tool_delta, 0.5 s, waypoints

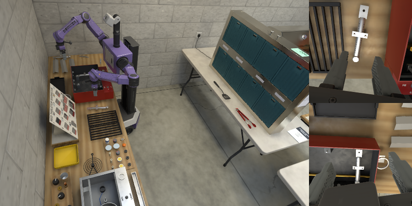R -735 1119 1650, 0 100 0, -55 0 84, 94. L -364 1233 1300, -1 100 0, -15 0 99, 42. Base. Camera 1444, 10 70 71, 99 -14 0

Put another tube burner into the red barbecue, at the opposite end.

R500500500 L462498628500500498500
